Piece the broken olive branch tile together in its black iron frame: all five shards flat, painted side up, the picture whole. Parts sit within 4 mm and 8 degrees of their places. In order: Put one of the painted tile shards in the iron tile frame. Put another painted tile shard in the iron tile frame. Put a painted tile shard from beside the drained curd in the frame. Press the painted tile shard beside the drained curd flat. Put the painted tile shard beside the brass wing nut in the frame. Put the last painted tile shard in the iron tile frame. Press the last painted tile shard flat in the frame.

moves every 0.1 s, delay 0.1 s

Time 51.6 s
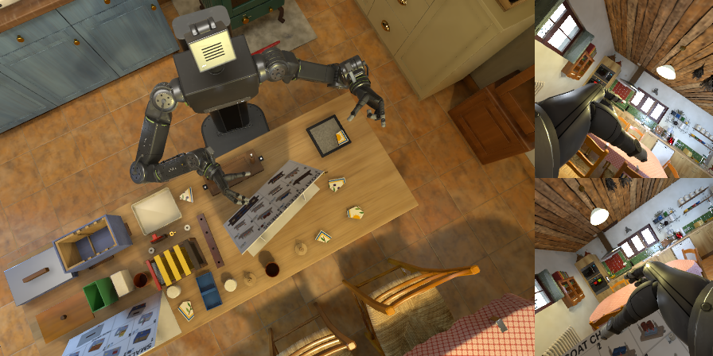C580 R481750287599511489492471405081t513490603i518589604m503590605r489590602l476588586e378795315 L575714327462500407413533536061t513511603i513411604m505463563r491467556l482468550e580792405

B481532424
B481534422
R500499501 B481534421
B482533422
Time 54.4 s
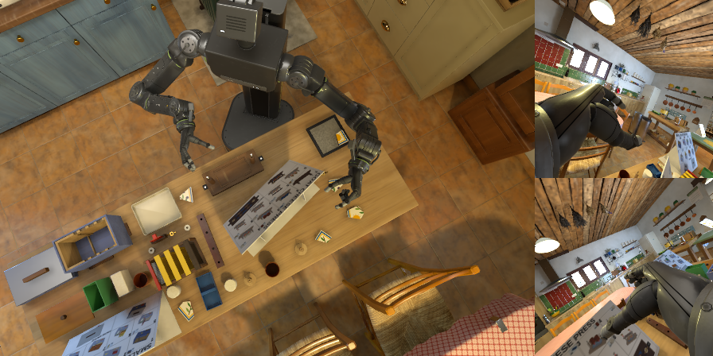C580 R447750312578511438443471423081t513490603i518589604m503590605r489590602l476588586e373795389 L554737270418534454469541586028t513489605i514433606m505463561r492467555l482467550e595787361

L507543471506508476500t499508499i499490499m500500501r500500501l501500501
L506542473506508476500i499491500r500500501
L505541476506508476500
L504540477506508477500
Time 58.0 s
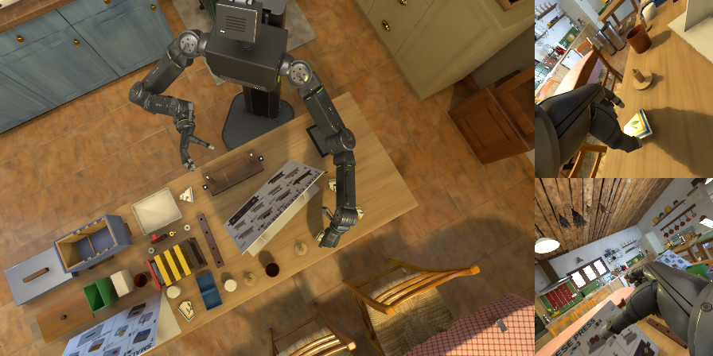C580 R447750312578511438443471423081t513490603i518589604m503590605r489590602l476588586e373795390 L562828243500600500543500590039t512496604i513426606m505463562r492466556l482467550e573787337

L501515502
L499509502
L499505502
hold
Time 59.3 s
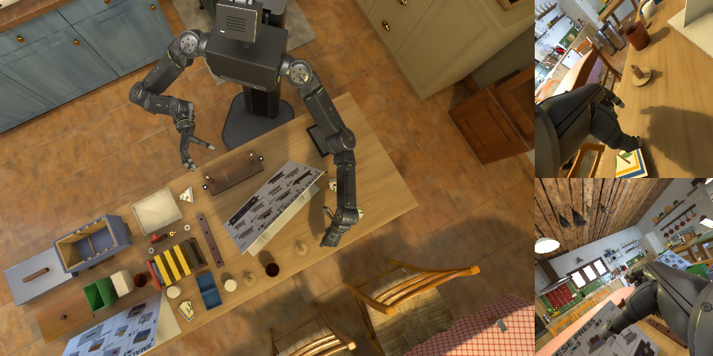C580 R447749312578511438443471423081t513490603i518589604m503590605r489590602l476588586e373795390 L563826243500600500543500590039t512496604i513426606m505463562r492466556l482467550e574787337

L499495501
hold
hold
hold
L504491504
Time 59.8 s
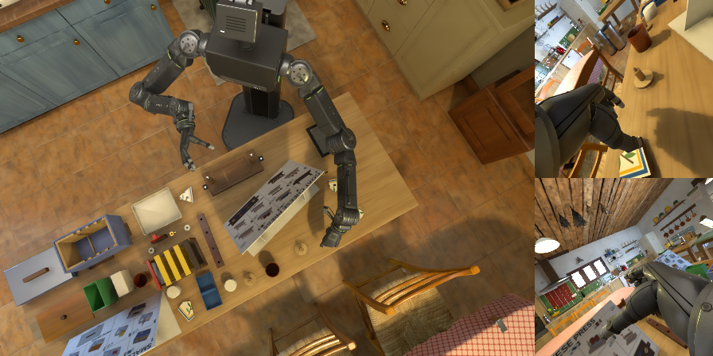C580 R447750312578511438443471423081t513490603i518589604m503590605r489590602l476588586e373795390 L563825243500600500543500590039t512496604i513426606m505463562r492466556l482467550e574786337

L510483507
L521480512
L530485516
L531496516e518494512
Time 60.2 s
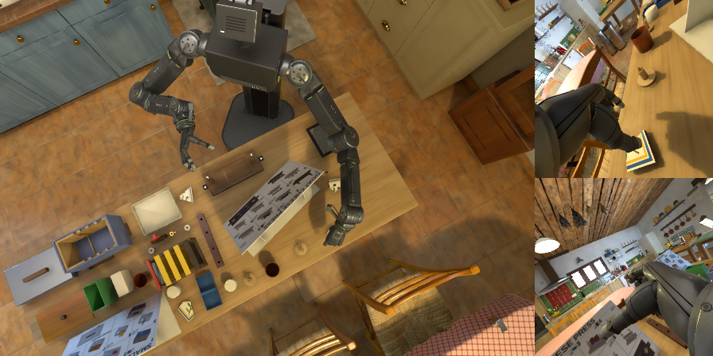C580 R447749312578511439443471423081t513490603i518589604m503590605r489590602l476588586e373795390 L568820246500600500543500590039t512496604i513426606m505463562r492466556l482467550e578785340

L527506514
L517507509
hold
hold
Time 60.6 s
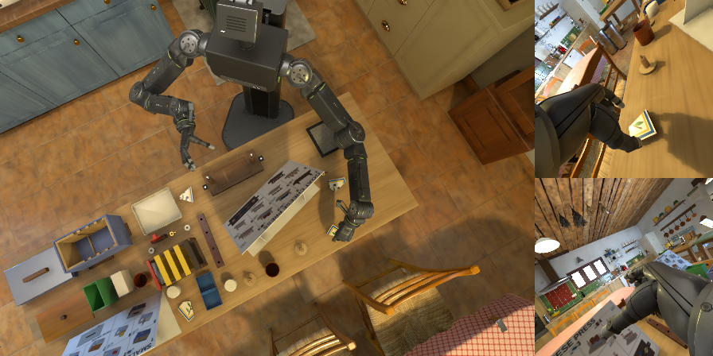C580 R447749312578511438443471423081t513490603i518589604m503590605r489590602l476588586e373795389 L576822249500600500543500590039t512496604i513426606m505463562r492466556l482467550e582784343

hold
hold
L500512502
L500524502
L499528502
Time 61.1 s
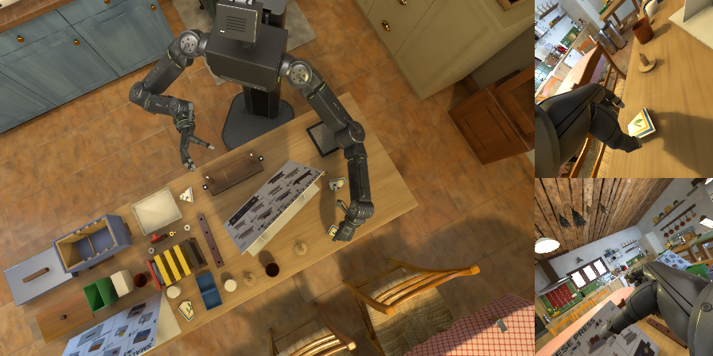C580 R447749312578511438443471423081t513490603i518589604m503590605r489590602l476588586e373795389 L576827249500600500543500590039t512496604i513426606m505463562r492466556l482467550e582785343

L499523501
L499515501
L499509501
hold
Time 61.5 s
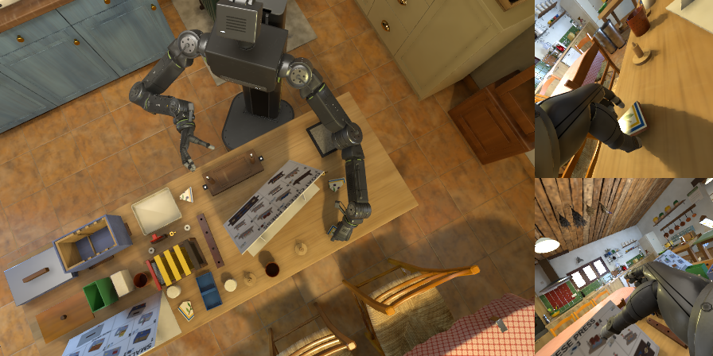C580 R447749312578511438443471423081t513490603i518589604m503590605r489590602l476588586e373795389 L576832249500600500543500590039t512496604i513426606m505463562r492466556l482467550e581787343

hold
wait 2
Lt500494500i500505500
Lt500488500i500510500
Lt500488500i500511500
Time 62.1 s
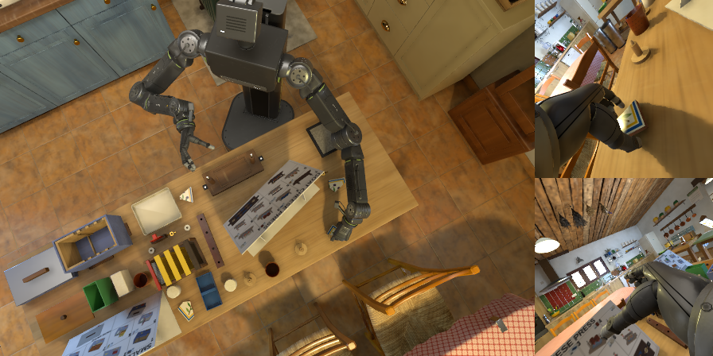C580 R447750312578511438443471423081t513490603i518589604m503590605r489590602l476588586e373795389 L576833249500600500543500590032t512491604i513430606m505463562r492466556l482467550e580788343

Lt500489500i500511500
Lt500491500i500512500
Lt501499500i501505499
Lt501491498i501513497m500500498r500500498l500500498
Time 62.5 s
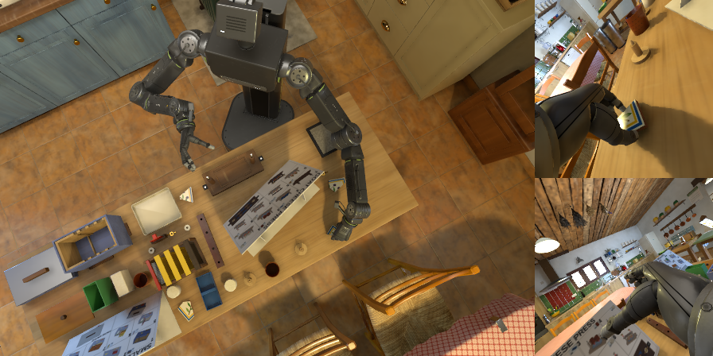C580 R447749312578511438443471423081t513490603i518589604m503590605r489590602l476588586e373795389 L576832249500600500543500590023t512485605i512436606m505463562r492466556l482467550e580788343

L500500502t502482495i503519494m500500497
R499488502 L500496502t502479495i502519495r500500497
R499468502 L499488502t502477494i503521494m500500497l501500498
R499449502 L499476501r500500498
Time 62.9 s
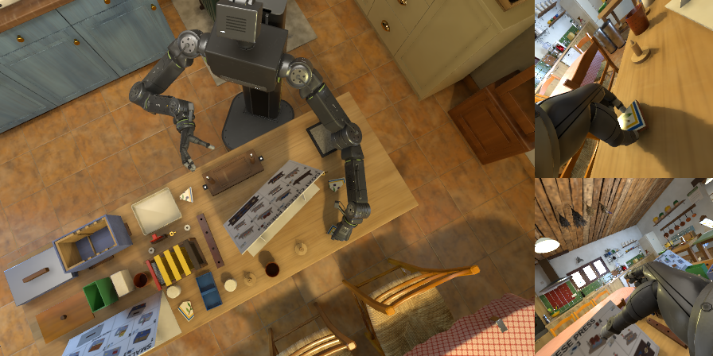C580 R447746312578511438443471423081t513490603i518589604m503590605r489590602l476588586e373793388 L576832249500600500543500590022t513486604i513438605m505463559r492467553l482467548e581787343

R499438501e500456471 L499463501m500500497r500500498l501500498
R499435502e501452472 L500462501t502479495r500500498l500500498
R499433502e503450474 L500472502
R499444503 Lt502478495m500500498r500500498l500500498
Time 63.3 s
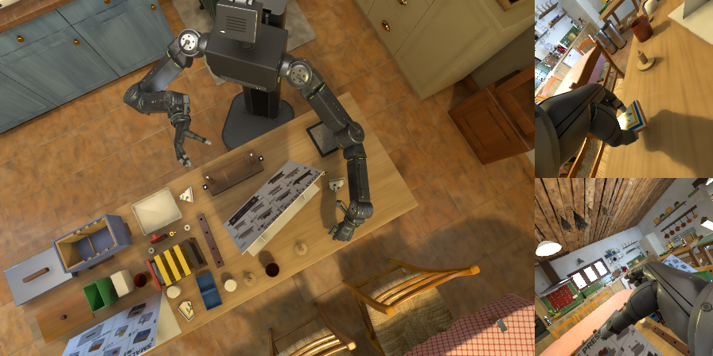C580 R447729312578511439443471423081t513490603i518589604m503590605r489590602l476588586e374778378 L576822249500600500543500590022t513485604i514438605m505463556r492467551l482467546e582784343

R499464502
R500484502
R499495502 Lm500499498r500499498l500499499
hold
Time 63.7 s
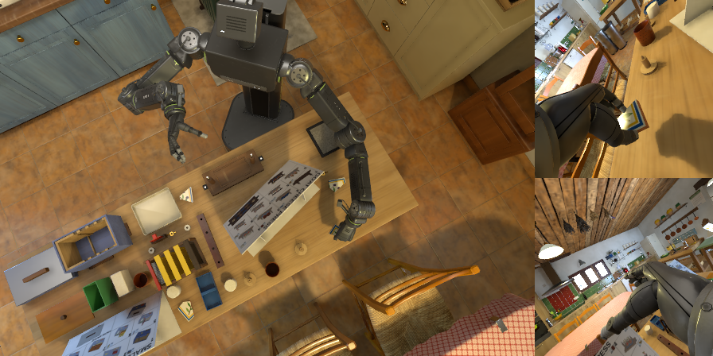C580 R447717312578512439444471423081t513490603i518589604m503590605r489590602l476588586e375772375 L576820249500600500543500590022t513485604i514438605m505463555r492467549l482467544e583783343

hold
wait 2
R499499502
R498499503
hold
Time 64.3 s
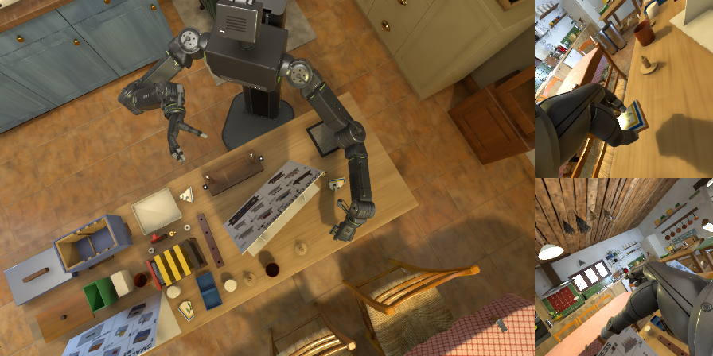C580 R447717312578511439443471423081t513490603i518589604m503590605r489590602l476588586e374772375 L576820249500600500543500590022t513485604i514438605m505462553r492466548l482466544e583783343

hold
hold
hold
B500498502
B501493508
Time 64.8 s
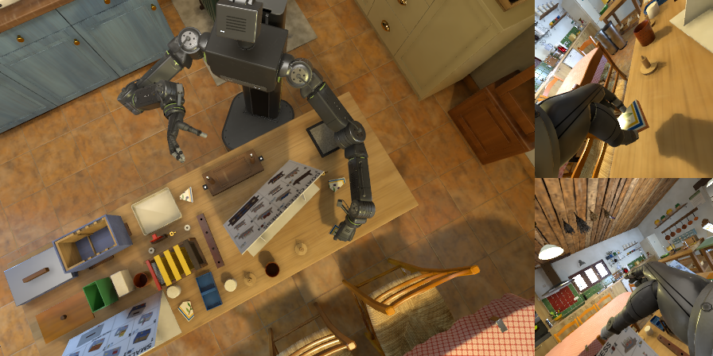C580 R447717312578511439444471423081t513490603i518589604m503590605r489590602l476588586e374772375 L576820249500600500543500590022t513485604i514438605m505462553r492466548l482466544e582783343

B503485517
B505476526
B507468534
B508462542
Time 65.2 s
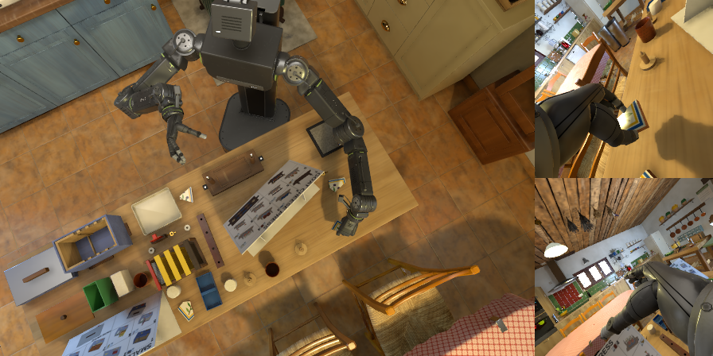C580 R445717310582511444449471419081t513490603i518589604m503590605r489590602l476588586e368772368 L579820257500600500536500593022t513485604i514438605m505462553r492466548l482466544e579783351

B510455550
B512449557
B513444563
B514439568
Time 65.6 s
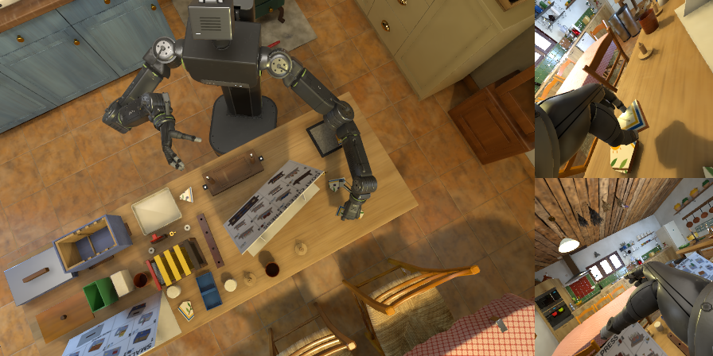C580 R443717305591511461465471411081t513490603i518589604m503590605r489590602l476588586e358772350 L585820278500600500518500598022t513485604i514438605m505462553r492466548l482466544e569783368

B516435573
B517432576
B517431578
B518430579
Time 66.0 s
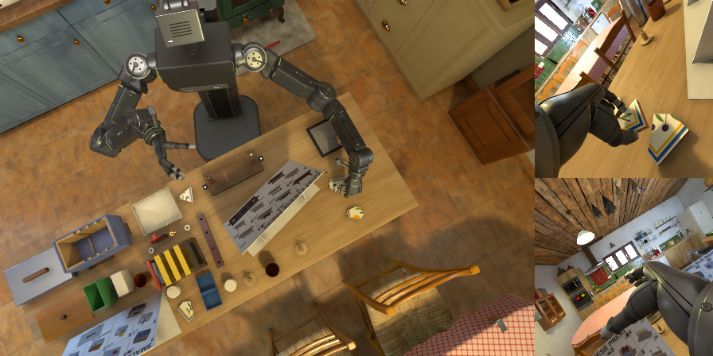C580 R442717300597511480483471406081t513490603i518589604m503590605r489590602l476588586e349772324 L586820300500600500498500600022t513485604i514438605m505462553r492466548l482466544e550783387

B518430579
B517431577
B517433575
B516435572
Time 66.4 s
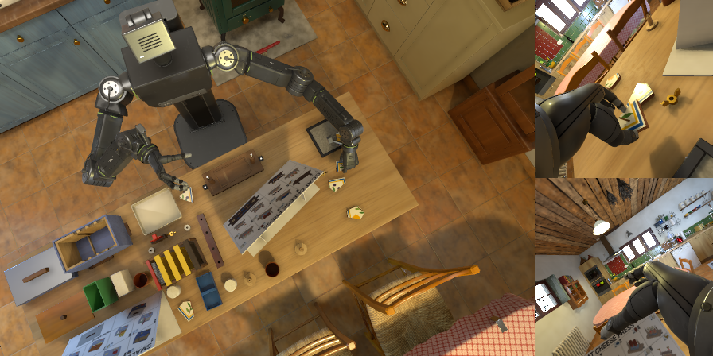C580 R442717293599511502505471404081t513490603i518589604m503590605r489590602l476588586e347772295 L582820326500600500475500597022t513485604i514438605m505462553r492466548l482466544e528783403

B515439568
Lt503477495r500499499l500499499 B513444563
B512449557
B510455550
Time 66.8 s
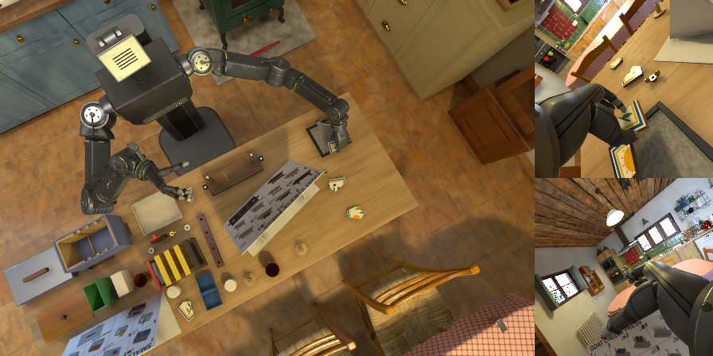C580 R443717287597511521523471407081t513490603i518589604m503590605r489590602l476588586e349772272 L575820346500600500458500591022t513485604i514438605m505462553r492465547l482465543e507783411

B508462543
Lt502478494r499499500 B506469534
B505477526
B503485517
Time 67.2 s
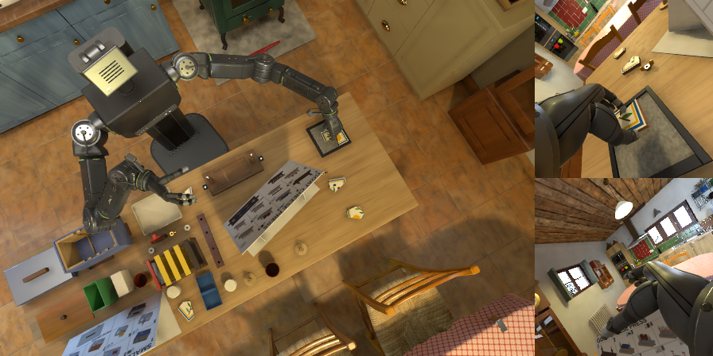C580 R444717284594511532534471410081t513490603i518589604m503590605r489590602l476588586e353772259 L568820358500600500448500585022t514485604i514438605m505462553r491464547l482465543e494783415

B501493508
hold
hold
L497497501500492500500
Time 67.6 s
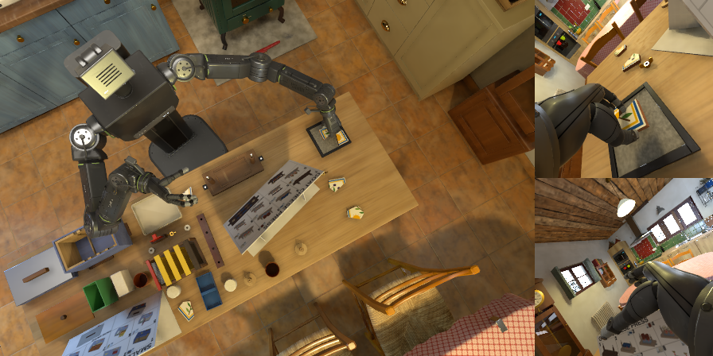C580 R445717284594511533534471411081t513490603i518589604m503590605r489590602l476588586e353772257 L568820359500600500447500585022t514485604i514438605m505462553r491464547l482465543e493783415

L494494500500484500500
L491492499500478500500
L490493500500475500500
L489494500500475500500
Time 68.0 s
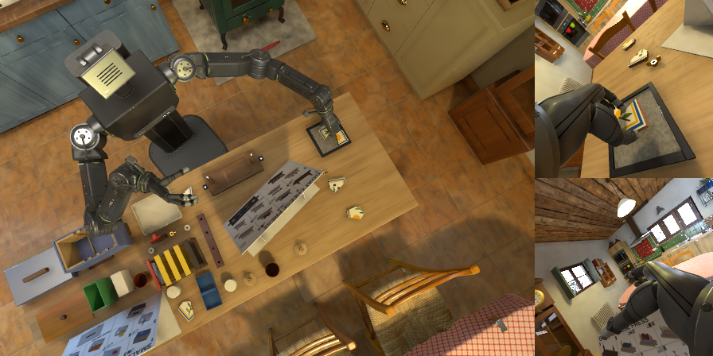C580 R445717284594511533534471411081t513490603i518589604m503590605r489590602l476588586e353772257 L566818359500600500428500569022t514485604i514438605m505462553r491464547l482465543e492783420

L489495500499475500500
L488496500499475500500
L488496500499474500500
L488497500500474500500
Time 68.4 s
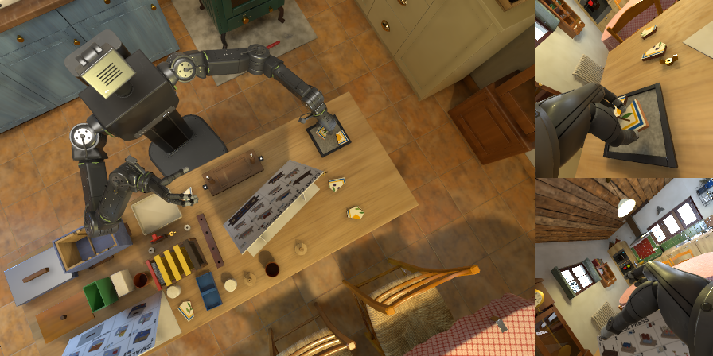C580 R445717284594511533534471411081t513490603i518589604m503590605r489590602l476588586e353772257 L563818359500600500411500546022t514485604i514438605m505462553r491464547l482465543e490783424

L489497499500474500500
L489498499500475500500
L489498499500475500500e503497494
L490498499500475500500e505492493
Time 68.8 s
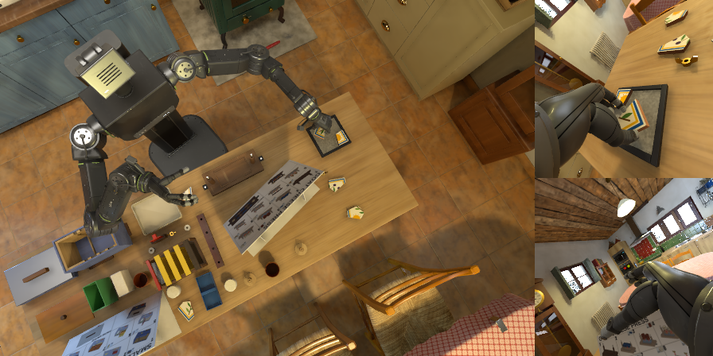C580 R445717284594511533534471411081t513490603i518589604m503590605r489590602l476588586e353772257 L560817358500600500402500522022t514485604i514438605m505462553r491464547l482465543e490784423

L491499498500474500500e507488490
L492499496500475500500e509481488
L493499495500475500500e512468486
L495500495500475500500e513457484
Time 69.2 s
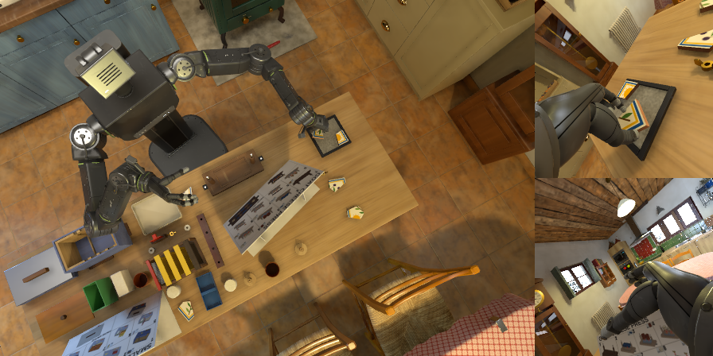C580 R445717284594511532534471411081t513490603i518589604m503590605r489590602l476588586e353772257 L557818356500600499401500490022t514485604i514438605m505462553r491464547l482465543e493778421

L498500496500474500500e513454477
L502501496501474500500e511456470
L508502493501474500500e509463460
L517503487501474500500e507475445
